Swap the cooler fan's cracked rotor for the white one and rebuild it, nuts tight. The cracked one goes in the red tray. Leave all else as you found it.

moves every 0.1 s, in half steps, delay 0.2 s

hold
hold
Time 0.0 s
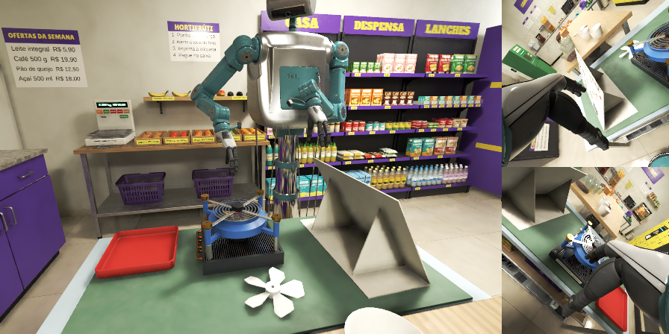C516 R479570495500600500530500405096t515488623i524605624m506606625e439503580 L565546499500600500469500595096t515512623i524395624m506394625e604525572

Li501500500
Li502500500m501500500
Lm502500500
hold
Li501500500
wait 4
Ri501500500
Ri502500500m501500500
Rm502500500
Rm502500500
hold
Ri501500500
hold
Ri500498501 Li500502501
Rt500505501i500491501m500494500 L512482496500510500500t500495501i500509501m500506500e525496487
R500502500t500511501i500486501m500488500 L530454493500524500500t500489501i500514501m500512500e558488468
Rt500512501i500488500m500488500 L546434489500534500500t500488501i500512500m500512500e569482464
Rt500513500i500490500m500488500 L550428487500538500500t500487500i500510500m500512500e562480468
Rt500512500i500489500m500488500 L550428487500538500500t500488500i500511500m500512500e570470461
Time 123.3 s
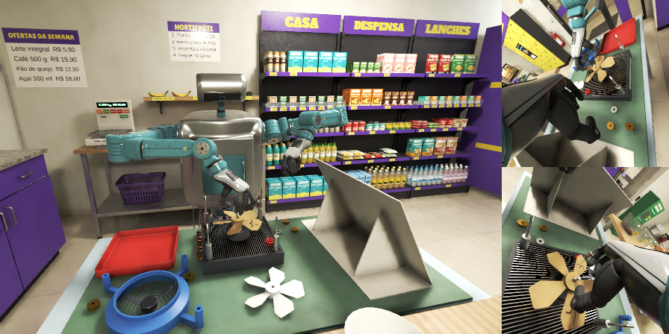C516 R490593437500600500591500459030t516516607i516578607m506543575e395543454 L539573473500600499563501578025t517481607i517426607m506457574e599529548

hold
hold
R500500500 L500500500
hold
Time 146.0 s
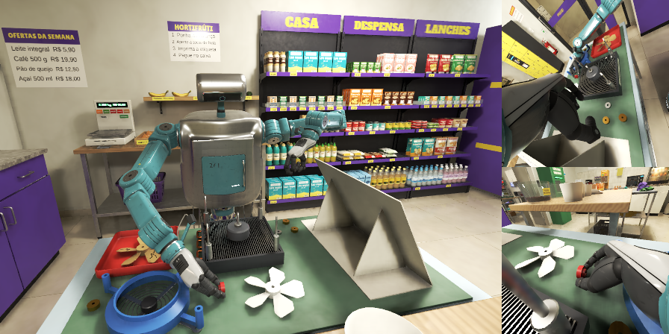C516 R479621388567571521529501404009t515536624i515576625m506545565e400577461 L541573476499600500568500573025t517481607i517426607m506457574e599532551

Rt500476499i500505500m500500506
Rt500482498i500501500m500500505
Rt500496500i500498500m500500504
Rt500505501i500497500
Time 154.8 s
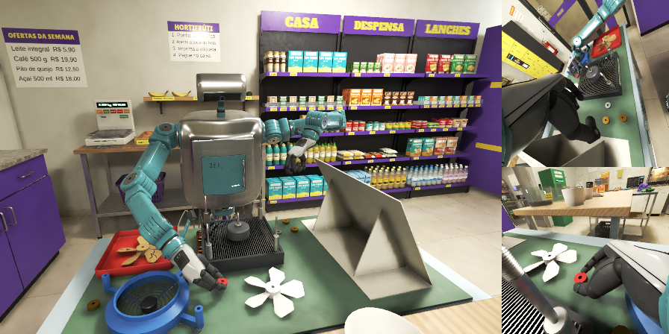C516 R480620389570567522530500405012t514527624i515564625m506545563e401581462 L541573476499600500568500573025t517481607i517426607m506457574e599532551

Rt502514497i502488497
hold
hold
R500504500
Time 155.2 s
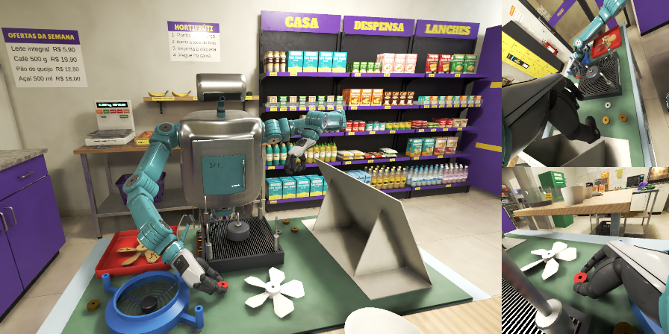C516 R480621389571567522530500405012t515527624i515564625m506545563e402581463 L541573476499600500568500573025t517481607i517426607m506457574e599532551

R502510498
hold
R500498500
hold
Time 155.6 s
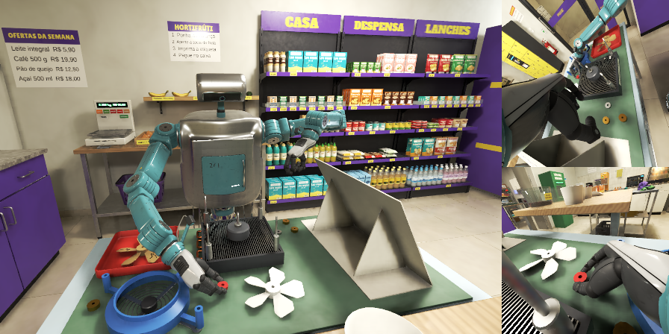C516 R480621389571567522530500405012t516527624i515564625m506545563e403581463 L541573476499600500568500573025t517481607i517426607m506457574e599532551

hold
hold
hold
hold
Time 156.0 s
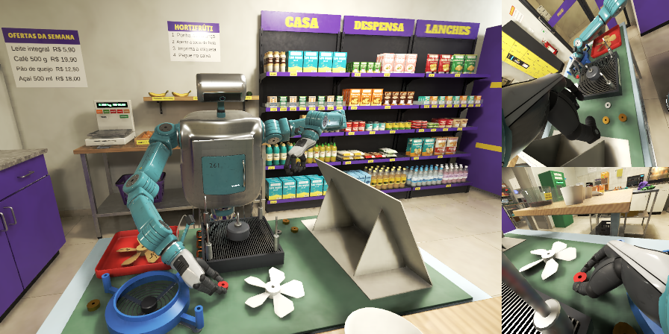C516 R480621389571567522530500405012t516527624i515564625m506545563e402581462 L541573476499600500568500573025t517481607i517426607m506457574e599532551

R502500500t500507498i501493498
Rt500501500i500499500
Rt500499500i500501500
Rt500499500i500502500
Rt500498500i500502500
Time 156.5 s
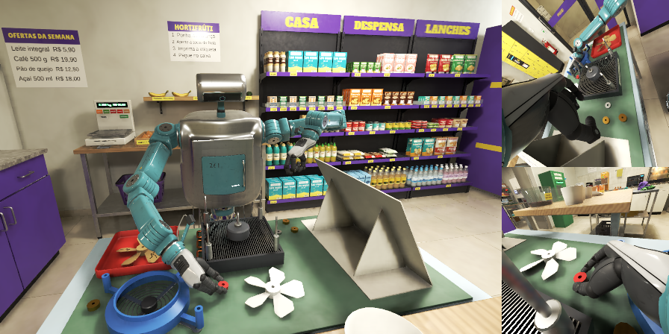C516 R481621389571567522530500405014t516526625i515565626m506545563e402581462 L541573476499600500568500573025t517481607i517426607m506457574e599532551

Rt500498500i500502500
Rt500493500i500508500m500499504
Rt500492500i500509500m500498507
Rt500495500m500498508
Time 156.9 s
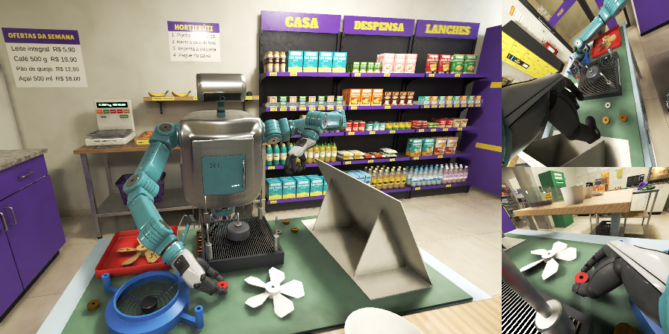C516 R481621389571567522530500405017t515524625i515568626m506545563e402581462 L542573476499600500568500573025t517481607i517426607m506457574e599532551

Rm500500506
Rm500501504
Rm500501503
hold
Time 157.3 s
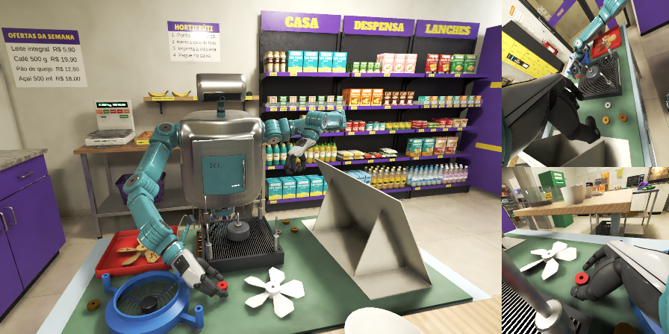C516 R481621389571567522530500405027t515518625i515576626m506543572e402581462 L541573476499600500568500573025t517481607i517426607m506457574e599532551

hold
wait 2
R494492499
R484474497
R479454493497498503500
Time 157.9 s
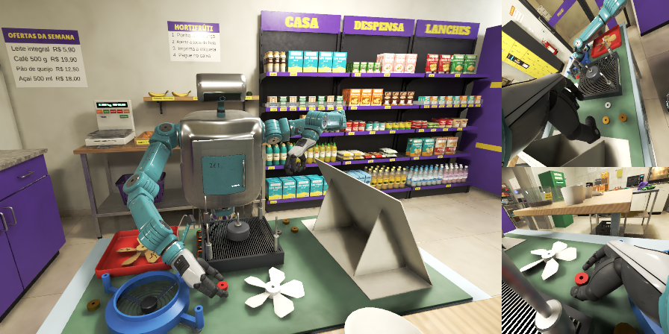C516 R480620389571567522530500405027t515517625i515576626m506544574e402581462 L542573476499600500568500573025t517481607i517426607m506457574e599532551

R475436493496496511500
R477422493494494519500
R478414495492490527500
R478410499489488532500
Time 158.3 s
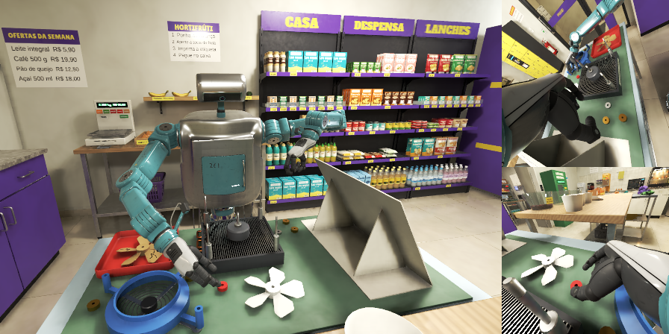C516 R475608387565573522532499405027t515518625i515576626m506544574e396574460 L541573476499600500568500573025t517481607i517426607m506457574e599532551

R474412507487484534500
R465420513487482532500e478436489
R459430520488478528500e472444496
R451438526486474526500
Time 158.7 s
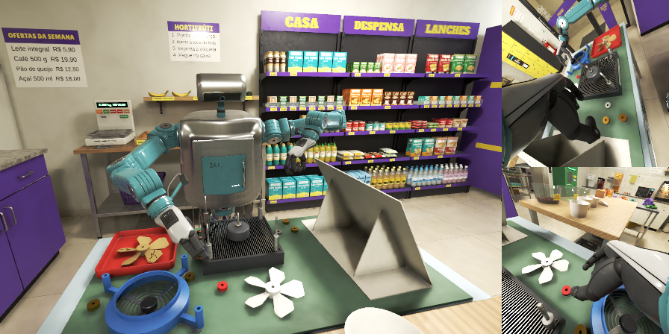C516 R468590388544588520542499409027t515518625i515576626m506544574e392560456 L542573476499600500568500573025t517481607i517426607m506457574e599532551

R449442530486472526500
R446446533485472523500
R447452540485472521500
R444462551486470517500
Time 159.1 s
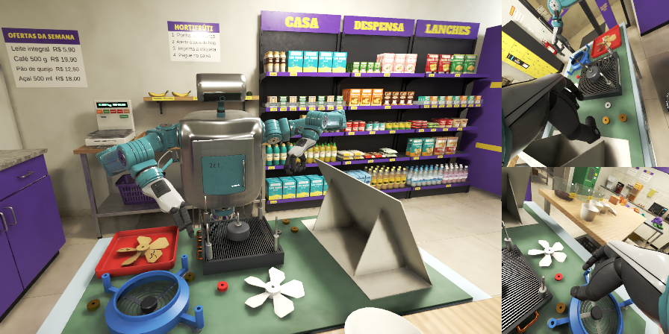C516 R457578394523596515559499419027t515518625i515576626m506544574e384552457 L542573476499600500568500573025t517481607i517426607m506457574e599532551

R442476569489468514500
R441488584492466510500
R443498592492466509500e423500545
R445504597492466507500
